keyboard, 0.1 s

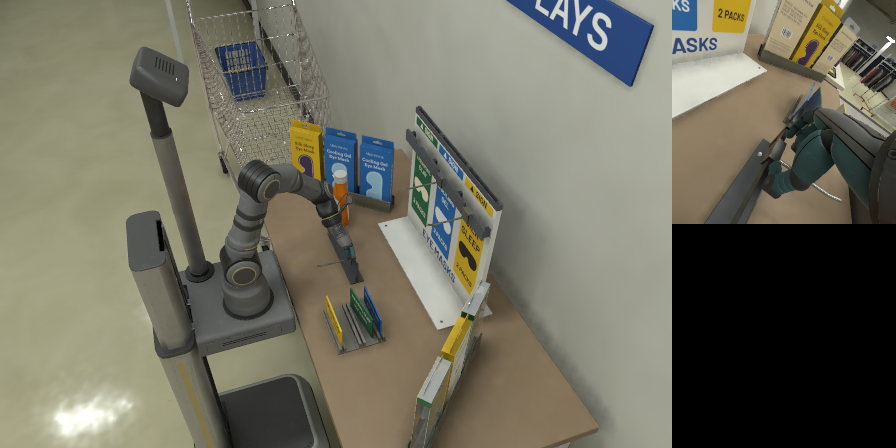R 13 1265 1229, 23 97 7, 31 0 -95, 25, tips 13 13 90, 13 65 91, 5 37 63. Base. Camera 1344, -2 68 73, 100 3 0

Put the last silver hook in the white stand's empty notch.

> f1 x6 thumb 1 2 0 index 1 -1 0
